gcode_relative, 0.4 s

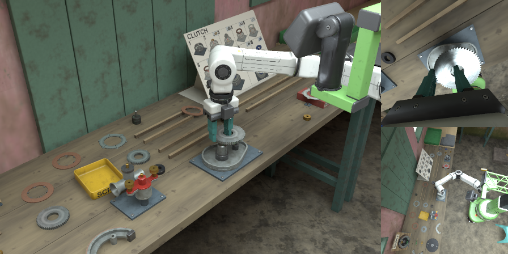R 830 122 919, 0 0 -100, -17 -98 0, 43. Base. Camera 22 853 1625, 67 -52 -53, -62 -79 -2

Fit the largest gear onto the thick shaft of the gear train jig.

G91 G1 X-0.4 Y-0.8 Z-7.3 A0.0 B0.0 C0.0 S33.4
